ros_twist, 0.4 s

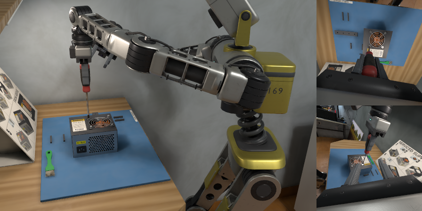R 532 -144 271, 16 93 -33, 88 2 48, 52. L 545 4 247, 0 -1 -100, -20 98 -1, 29. Base. Camera 268 1058 612, 3 -92 -40, -100 -4 2

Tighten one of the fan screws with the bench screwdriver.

right_twist: {linear: {x: 0.000, y: 0.000, z: 0.000}, angular: {x: 0.00, y: 0.00, z: 0.00}}
right_gripper: {position: 0.052}
left_twist: {linear: {x: -0.001, y: 0.000, z: 0.014}, angular: {x: 0.01, y: 0.00, z: -1.11}}
left_gripper: {position: 0.019}
cmd_vel: {linear: {x: 0.000, y: 0.000}, angular: {z: 0.000}}
